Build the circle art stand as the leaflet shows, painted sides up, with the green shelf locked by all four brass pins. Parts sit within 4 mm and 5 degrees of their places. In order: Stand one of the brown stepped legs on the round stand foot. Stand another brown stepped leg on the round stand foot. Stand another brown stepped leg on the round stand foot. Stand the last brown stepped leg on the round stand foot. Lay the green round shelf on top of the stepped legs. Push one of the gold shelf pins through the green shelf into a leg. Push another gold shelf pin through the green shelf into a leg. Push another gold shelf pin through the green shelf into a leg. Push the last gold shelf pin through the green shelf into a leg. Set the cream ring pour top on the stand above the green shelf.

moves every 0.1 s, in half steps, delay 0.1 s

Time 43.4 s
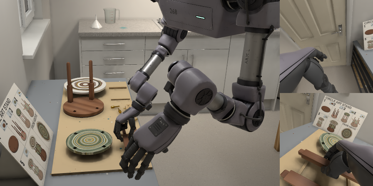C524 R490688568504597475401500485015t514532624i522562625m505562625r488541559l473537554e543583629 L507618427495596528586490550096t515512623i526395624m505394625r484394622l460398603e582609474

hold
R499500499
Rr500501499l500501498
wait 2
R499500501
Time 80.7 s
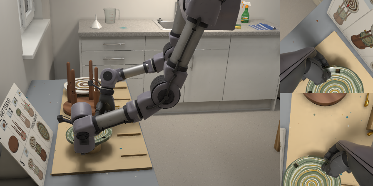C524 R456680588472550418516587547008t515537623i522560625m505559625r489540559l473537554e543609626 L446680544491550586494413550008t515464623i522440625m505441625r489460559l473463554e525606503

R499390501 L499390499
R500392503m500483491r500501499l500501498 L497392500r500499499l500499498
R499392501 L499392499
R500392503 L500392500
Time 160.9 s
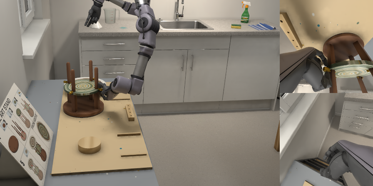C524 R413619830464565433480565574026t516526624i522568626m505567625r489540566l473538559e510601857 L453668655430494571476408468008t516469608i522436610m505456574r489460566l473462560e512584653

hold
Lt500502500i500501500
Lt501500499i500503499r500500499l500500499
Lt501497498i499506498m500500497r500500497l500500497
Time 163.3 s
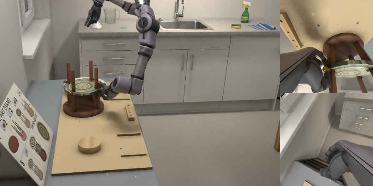C524 R413619830464565433480565574026t516526624i522568626m505567625r489540566l473538559e510601857 L453668655430494571476408468009t515470608i522438608m505456565r488459558l473461553e512584653

L506500497i500499501m500501507r500501506l500501505
L523500492t501501500i500498501m500500506r500501506l500501505
L540498483m500500504r500500504
L550498479m500500503l500500502
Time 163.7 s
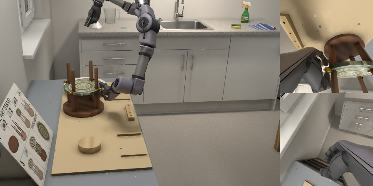C524 R413619830464565433480565574026t516526624i522568626m505567625r489540566l473538559e510601857 L456668654430494571476408468010t515471608i522436609m505456572r489460564l473462558e513584653

L544500479r500500501
L526500489r500500501
L507500499500500500500
hold
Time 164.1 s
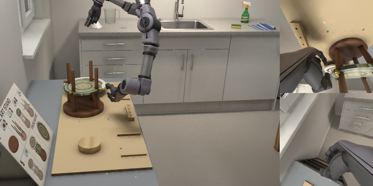C524 R413619830464565433480565574026t516526624i522568626m505567625r489540566l473538559e510601857 L463668651430494571476408468011t516472608i522436609m505457574r489460566l473462559e514583653

hold
Li500499501
Lt500504506i500494508m500500507
Lt499516514i501480515m500493526
Lt500527516i503467514m500467545
Lt500533508i503471506m500444541
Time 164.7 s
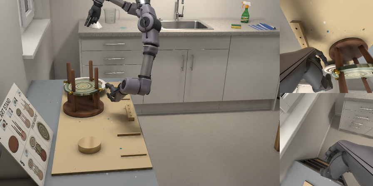C524 R413619830464565433480565574026t516526624i522568626m505567625r489540566l473538559e510601857 L463668651430494571476408468021t515477615i523427619m505457585r489460566l473462559e514583653

Lt500524501i502481499m500451522
Lm500468504
Lt500505499
hold
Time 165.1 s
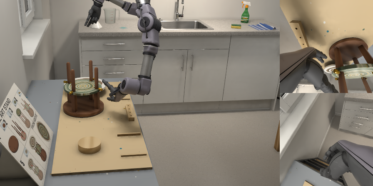C524 R413619830464565433480565574026t516526624i522568626m505567625r489540566l473538559e510601857 L463668651430494571476408468096t515511623i526395624m505400626r489460566l473462559e514583653

Lm500498500
R494520497496500496500
R486548491487500490500
R479578484480500486500
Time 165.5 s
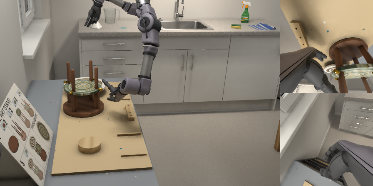C524 R412621830465565432481566573026t516526624i522568626m505567625r489540566l473538559e509602857 L463668651430494571476408468096t515512623i526394624m505394625r489460566l473462559e514583653

R476598481476498484500
R475608477475500483500
R475610477476500481500
R478610474476500481500
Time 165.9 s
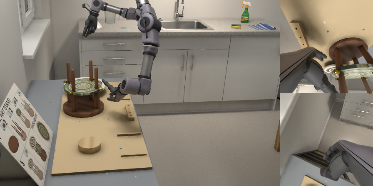C524 R408639825472557422488578561026t516526624i522568626m505567625r489540566l473538559e505605848 L463668651430494571476408468096t515512623i526394624m505394625r489460566l473462559e514583653

R479608473477502483500
R482610470477504483500
R486604469479504484500
R489594472483504486500
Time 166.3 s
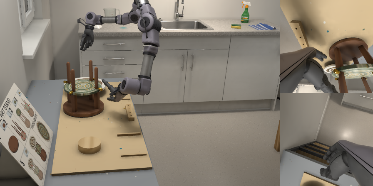C524 R403664818479543412501590544026t516526624i522568626m505567625r489540566l473538559e492606840 L463668651430494571476408469096t515512623i526394624m505394625r489460566l473462559e514583653

R493578476489506489500
R497550483493504493500
hold
R499504499 L500500500
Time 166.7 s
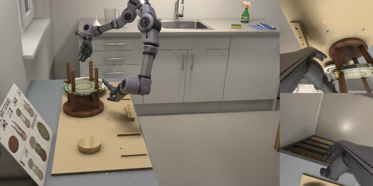C524 R402677814480537409508593536026t516526624i522568626m505567625r489540566l473538559e485604838 L463668651430494571476408469096t515512623i526394624m505394625r489460566l473462559e514583653

hold
R500500500
B500500504
B500498514
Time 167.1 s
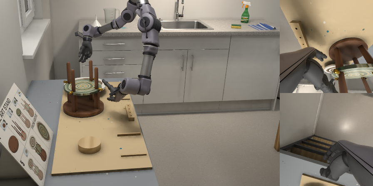C524 R402678814480537409508593536026t516526624i522568626m505567625r489540566l473538559e484604838 L463668651430494571476408469096t515512623i526394624m505394625r489460566l473462559e514583653

B500496526
B500494539
B501492550
B501490559
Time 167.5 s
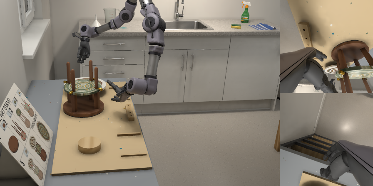C524 R399678808486537408506593537026t516526624i522568626m505567625r489540566l473538559e480604837 L471668650426494567478408467096t515512623i526394624m505394625r489460566l473462559e522583655

B501489568
B501488573
B501487579
B501487581
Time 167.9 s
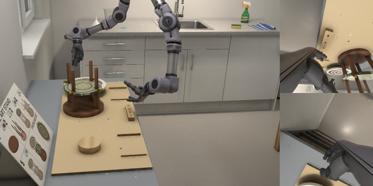C524 R392678788506537407498593537026t516526624i522568626m505567625r489540566l473538559e463604834 L497668649413494549485408463096t515512623i526394624m505394625r489460566l473462559e548583667

B502487581
B502487579
B501488573
B501489569
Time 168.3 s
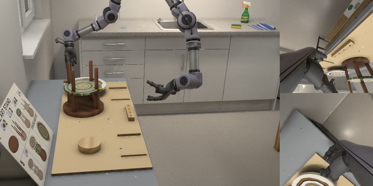C524 R389678766527537411489593536026t516526624i522568626m505567625r489540566l473538559e448604827 L523668655404494528494408461096t515512623i526394624m505394625r489460566l473462559e569583684

B501490561
B501492551
B500494539
B500496527
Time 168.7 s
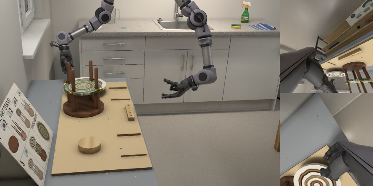C524 R391678751540537416484593534026t516526624i522568626m505567625r489540566l473538559e440604821 L540668662401494512501408460096t515512623i526394624m505394625r489460566l473462559e579583695

B500497515
hold
hold
hold
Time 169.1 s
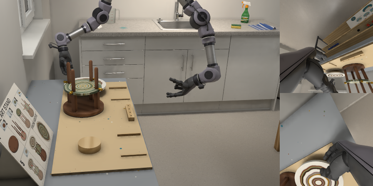C524 R392678746545537419482593533026t516526624i522568626m505567625r489540566l473538559e438604819 L545668665400494507503408460096t515512623i526394624m505394625r489460566l473462559e582583701

hold
hold
L479504518508500503500t500497501i500503501m500504500
L455508537518500504500t500494501i499507501m500507500
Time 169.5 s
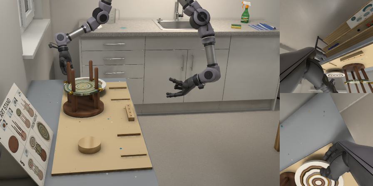C524 R392678746545537419482593533026t516526624i522568626m505567625r489540566l473538559e438604819 L545668665400494507503408460096t515512623i526394624m505394625r489460566l473462559e582583700

L433510555528500506500t500491501i499510501m500510500
L425510563531500506500t500490500i499510500m500510500
L422510569533500504500t500489500i499509500m500510500
L416510572534500506500t500489500i499509500m500510500
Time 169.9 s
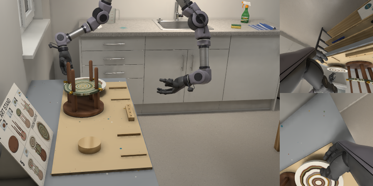C524 R392678746545537419482593533026t516526624i522568626m505567625r489540566l473538559e438604819 L531670677401489505506418443079t515501624i525407626m505406625r489460566l473462559e581586705

L416508572534500503500t500489500i499510500m500511500
L418506570533500502500t500489500i499511500m500511500
L420504570533500502500t500489500i499511500m500511500
L418502570531500503500t500490500i499511500m500511500
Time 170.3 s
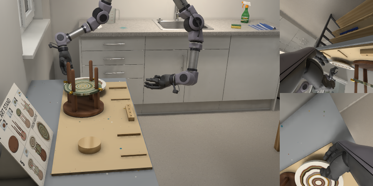C524 R392678746545537419482593533026t516526624i522568626m505567625r489540566l473538559e438604819 L512671694401486501509437423049t515485624i523422626m505421625r489460566l473462559e576593715

L418500570531500503500t500490500i499510500m500511500
L418500570531502500500t500492500i499506500m500505500
L419502572533502499500t500497500i500504500m500504500
L416502572533500499500t500497500
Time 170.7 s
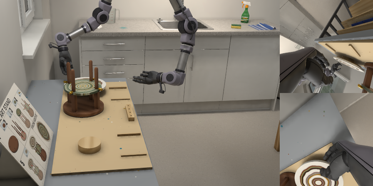C524 R392678746545537419482593533026t516526624i522568626m505567625r489540566l473538559e438604819 L497671706401485498509453412030t515476624i522431626m505431625r489460566l473462559e571597722

L418502573533500499500t500497499i500503499m500503499r500500499
L420502570531500497500t500499500i500501500m500501500r500500501
L419508569528500497500r500500501
L419516566528500497500i500499500r500500501
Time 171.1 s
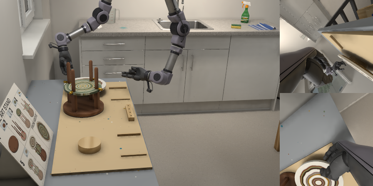C524 R392678746545537419482593533026t516526624i522568626m505567625r489540566l473538559e438604819 L480672721401488494509475404026t515474624i522433625m505433625r489460566l473462559e561602731

L439530546523502497500
L460544525517502497500t500499500r500500499
L484546510
L500534503499500499500
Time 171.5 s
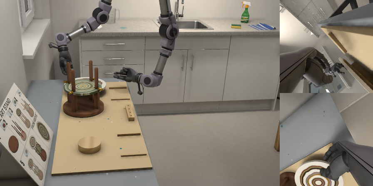C524 R392677746544537419482593533026t516526624i522568626m505567625r489540566l473538559e438604819 L468680730401490492509490401026t515474624i522433625m505433625r489460566l473462559e542608732

L507518501
hold
hold
hold
R501500501500502500500 L504484501
